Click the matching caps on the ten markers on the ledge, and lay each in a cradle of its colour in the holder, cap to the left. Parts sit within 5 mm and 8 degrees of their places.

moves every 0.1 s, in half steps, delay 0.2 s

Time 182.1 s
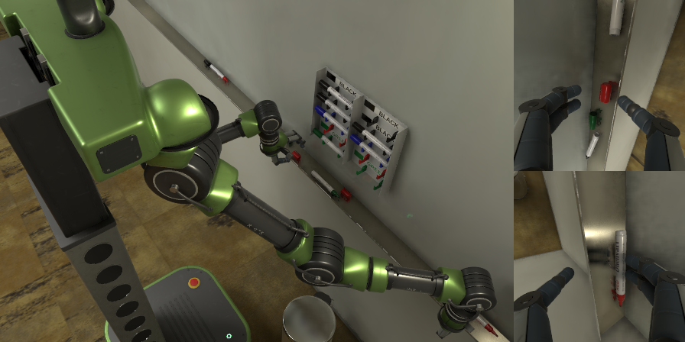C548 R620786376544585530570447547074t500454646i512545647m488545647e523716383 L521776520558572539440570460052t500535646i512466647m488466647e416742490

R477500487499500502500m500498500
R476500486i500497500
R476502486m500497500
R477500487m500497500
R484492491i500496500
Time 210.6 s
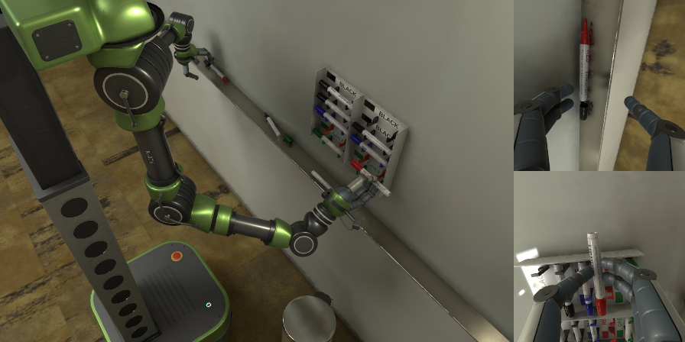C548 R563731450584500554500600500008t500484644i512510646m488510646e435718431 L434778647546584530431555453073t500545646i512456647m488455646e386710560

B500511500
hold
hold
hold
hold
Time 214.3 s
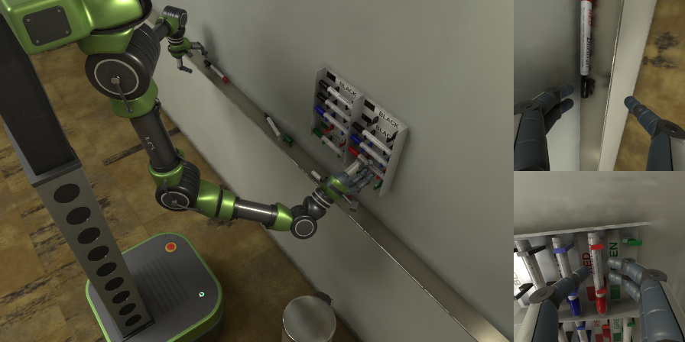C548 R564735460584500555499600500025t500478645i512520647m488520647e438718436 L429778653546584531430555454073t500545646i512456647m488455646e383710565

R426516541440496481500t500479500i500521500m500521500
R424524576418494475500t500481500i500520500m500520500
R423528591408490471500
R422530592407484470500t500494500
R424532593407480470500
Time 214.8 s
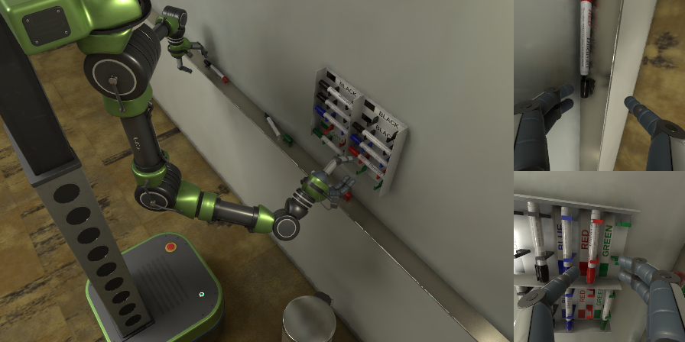C548 R551738466583511555509594467065t500458646i512540647m488540647e424718437 L429778653546584531431555453073t500545646i512456647m488455646e383710565

R426534594408476468500
R427536596409474469500
R427538596411470468500
R428540598412466469500
R429540600412462469500
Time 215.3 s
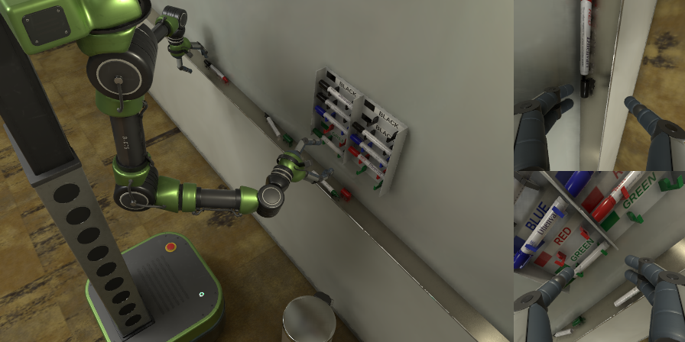C548 R535746487580530552534549420073t500455646i512544647m488544647e412717435 L429778653546584531431555453073t500545646i512456647m488455646e383710565

R432540599413460472500
R435542598414456473500
R436542597415454476500
R438544598415450478500
R438544598416448481500
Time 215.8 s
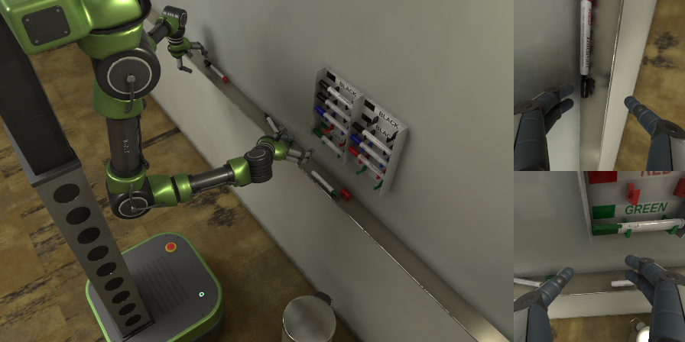C548 R519756510573548549563480425073t500455646i512544647m488544647e414717429 L429778653546584531431555453073t500545646i512456647m488455646e383710565

R441546600419444483500
R442548599420442486500
R444548600423438488500
R445548601426436491500
R449546599431436494500
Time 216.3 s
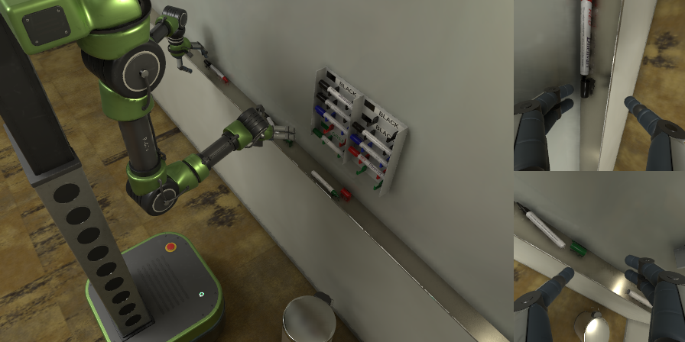C548 R507767532561567541578442479073t500455646i512544647m488544647e431718439 L429778653545584531431555453073t500545646i512456647m488455646e383710565

R452544591437438496500
R459538578448444498500
R464532563458454501500
R478520539474470502500
R489508516487484501500
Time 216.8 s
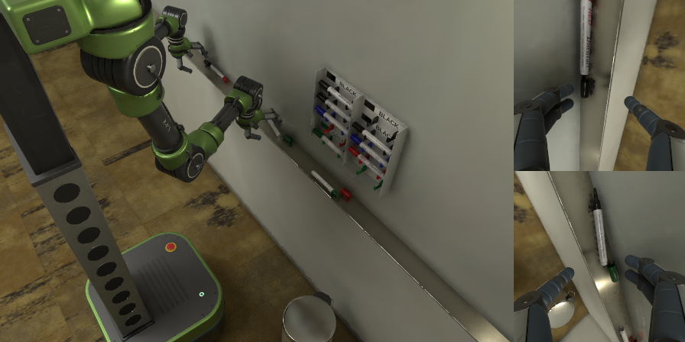C548 R497776551548582532572443538073t500454646i512544647m488544647e443714463 L429778654545584531431555453073t500545646i512456647m488455646e383710565

hold
hold
hold
hold
L514518507499500502500
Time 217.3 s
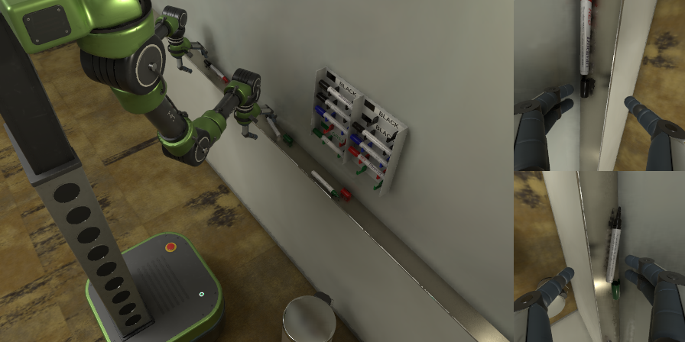C548 R496778553545584531569445547073t500454646i512544647m488544647e444712467 L429778653546584531431555453073t500545646i512456647m488455646e383710565

L527536514498500503500
L529542515498500503500
L520538509
L508526503
L500518500
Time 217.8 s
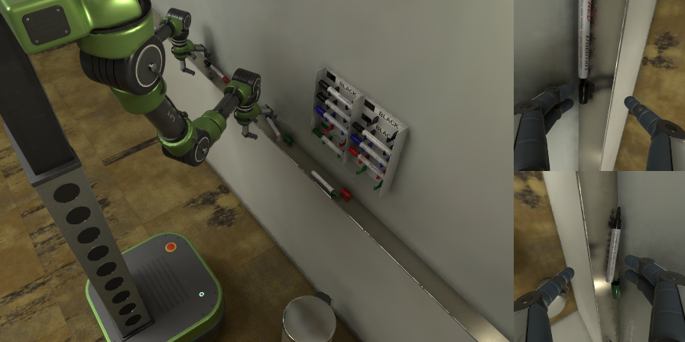C548 R496778553545584531570445547073t500454646i512544647m488544647e444712467 L433783656544585529430553453073t500545646i512456647m488455646e386706571

L494508501
L489506502
L485502504
L481500504
L479500503
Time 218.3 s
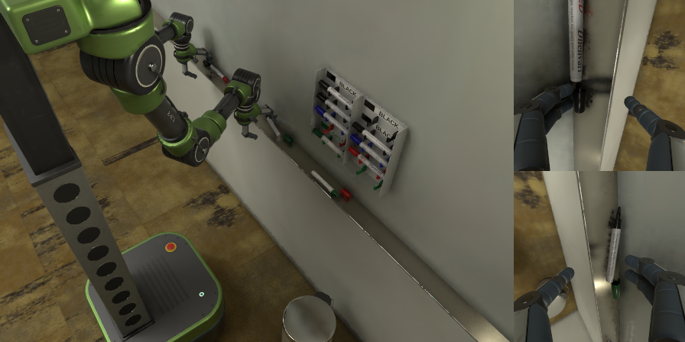C548 R496778553545584531570445547073t500454646i512544647m488544647e444712467 L432787656544585530430553453073t500545646i512455647m488455646e386706572

L478498500
L477498499
L479496498
L485486497
L492474494
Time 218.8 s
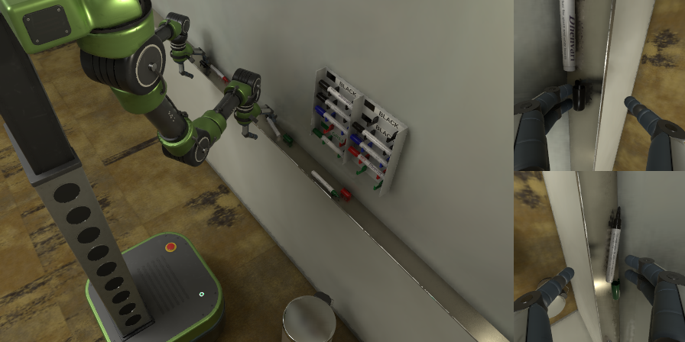C548 R496778553545584531570445547073t500454646i512544647m488544647e444712467 L428787657544585530430553453073t500545646i512455647m488455646e384706572

L497468493
L502470494
L505480496
L504488498
L502494497
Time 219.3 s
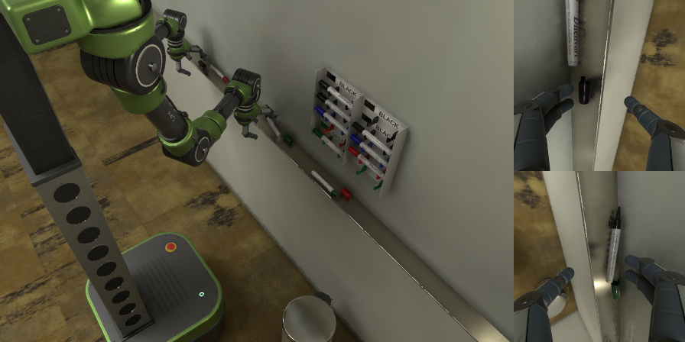C548 R496778553545584531570445547073t500454646i512544647m488544647e444712467 L427782657544585530430553453073t500545646i512455647m488455646e384708570

hold
hold
L499496497
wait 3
R515520510499500502500 L501498498499500502500t500496500i500504500m500504500
R527538521498500503500 L503496499498500503500i500510500m500505500
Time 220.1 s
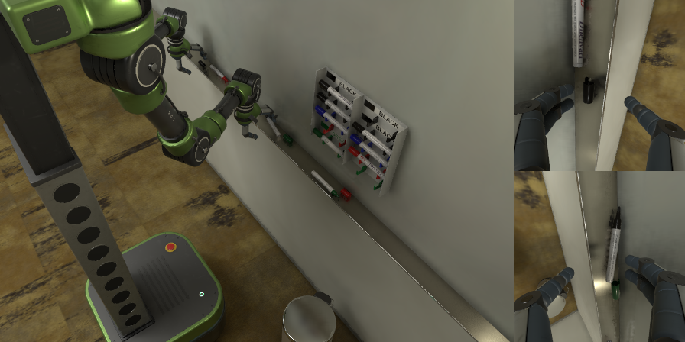C548 R496778553545584531570445547073t500454646i512544647m488544647e444712467 L427782657544585529430553453073t500545646i512455647m488455646e384708570

R529546522 L503496499497500505500t500496500i500505500m500505500
R520540514 L504496501497500505500t500495500i500505500m500505500
R508532503 L504494501497500505500t500495500i500503500m500505500
R501528498t500504500i500496500m500496500 L504492501495500507500t500495500m500505500
R499518497499500502500t500505500i500495500m500495500 L504492501494500508500t500497499i500504499m500503500
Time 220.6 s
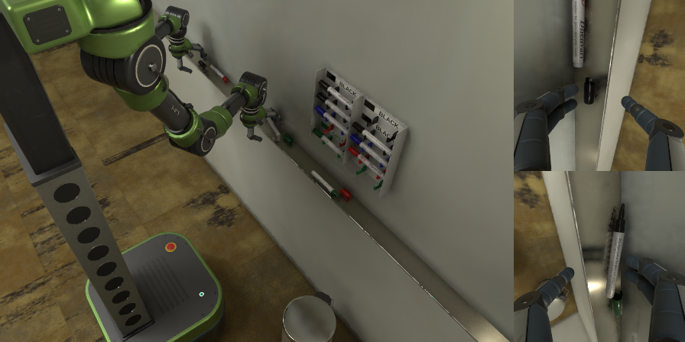C548 R500786556544585529570447547072t500454646i512544647m488544647e448709474 L428782657542587528428550452059t500539646i512463647m488462646e385706572

R499510497497500505500m500495500 L505492503493500510500t500498500i500501500m500502500
R498500496495500507500t500505500i500495500m500495500 L507492505493500510500
R496494495t500505500i500495500m500495500 L508496503494500508500
R495492494497500505500t500505500i500500499m500499500 L508504503495500507500
R495492494497500505500t500505500i500501500m500501500 L506516499
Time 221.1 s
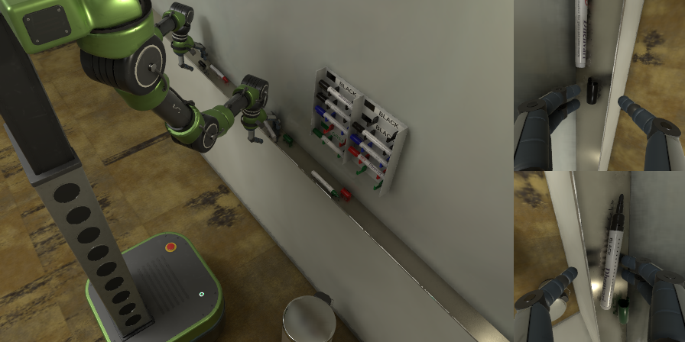C548 R500788556542586528572450548060t500461646i512539647m488539647e450708475 L429781658536590524425543449054t500536646i512465647m488465646e388703576

R496490495495500507500t500505500 L504522501
R496490495495500507500t500505500i500501500m500501500 L501526498t500496500i500505500m500504500
R496490495495500507500t500505500 L500514500501500498500t500495500m500505500
R496492495498500506500t500505500 L498502496502500497500t500495500i500505500m500505500
R496492495498500506500t500506500 L496494495t500494500i500506500m500505500
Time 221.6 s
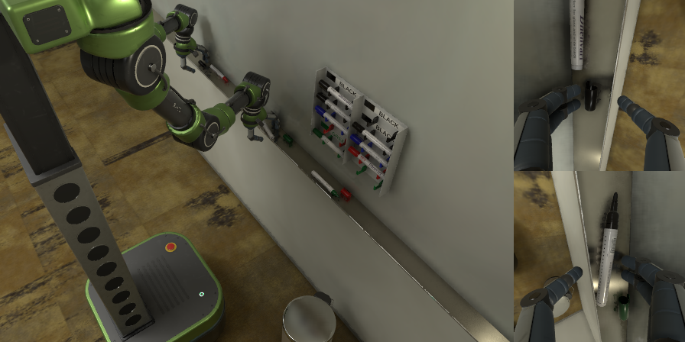C548 R499786555538589525574455550053t500469646i512539647m488539647e450707476 L430785659535591523425541449047t500532646i512468647m488468647e390700580

R496492495497500505500t500506500 L496492495504500498500t500494500i500506500m500505500
R496492495497500505500t500506500 L498492496504500498500t500494500i500506500m500505500
R496494495497500505500t500506500 L498494496503500495500t500494500i500506500m500505500
R498496496497500505500t500506500 L498494496t500494500i500506500m500505500
R499496497497500505500t500506500 L496494495503500495500t500497500i500506500m500505500
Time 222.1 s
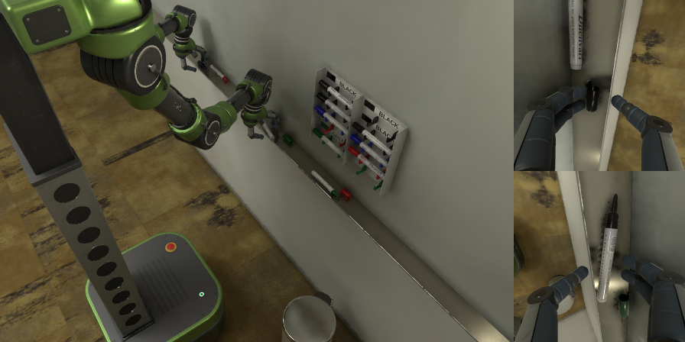C548 R498785555535591524575458551045t500477646i512539647m488539647e451706477 L430784658536590524425544450033t500525646i512476647m488474647e389702577

R498496499497500505500t500506500 Lt500500499i500506500m500505500
Rt500501499i500499500m500499500 L498492496502500497500i500506499m500505500
Rt500504498i500496500m500496500 L498494496i500506499m500505500
R499496497t500507497i500494500m500494500 L498496496501500498500i500506500m500505500
Rt500509497i500493499m500493499 Lt500500501m500505500
